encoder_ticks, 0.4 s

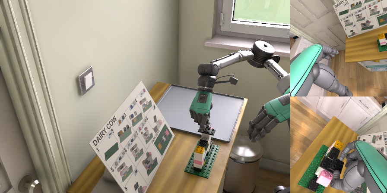R joints -30 113 57 111 129 -64 -28, 470 -192 147, -6 1 -100, 43 90 -2, 16, tips 17 25 107, 18 67 108, 7 45 64, -10 42 58, -22 41 52. L joints 148 43 -70 116 106 -110 76, 349 96 347, 0 0 -100, -100 0 0, 96, tips 15 12 123, 21 -106 124, 4 -106 125, -13 -107 122, -28 -104 102. Torso joints 160. Base. Camera 691 751 909, 1 -84 -54, -100 2 -5
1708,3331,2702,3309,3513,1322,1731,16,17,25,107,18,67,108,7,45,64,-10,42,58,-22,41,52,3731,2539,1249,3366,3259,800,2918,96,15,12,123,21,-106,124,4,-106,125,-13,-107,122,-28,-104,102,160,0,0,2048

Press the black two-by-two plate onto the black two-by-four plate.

1702,3324,2693,3326,3503,1342,1734,1,17,27,105,18,62,106,7,45,64,-11,42,58,-21,40,52,3731,2541,1250,3366,3260,800,2918,96,15,12,123,21,-106,124,4,-106,125,-13,-107,122,-28,-104,102,160,0,0,2048
